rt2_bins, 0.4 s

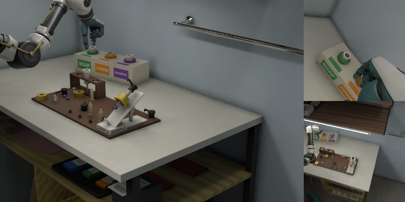R 625 -373 956, -1 -1 -100, 100 9 -1, 33, tips 15 14 124, 15 80 126, 6 44 74, -10 41 66, -22 40 59. Base. Camera -1131 -1425 1469, 86 38 -35, 40 -91 0

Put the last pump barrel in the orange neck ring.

0 86 108 128 129 127 182 167 128 128 128 128 128 128 128 128 128 128 128 128 128 128 128 128 128 128
